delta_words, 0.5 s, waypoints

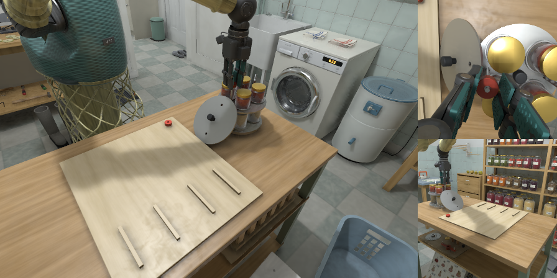R 97 359 736, 0 100 0, 88 0 48, 27. Base. Camera 565, 2 65 76, 100 -3 0

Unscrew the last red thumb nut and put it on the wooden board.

R up 1 ccw 61 close 7 B500500500
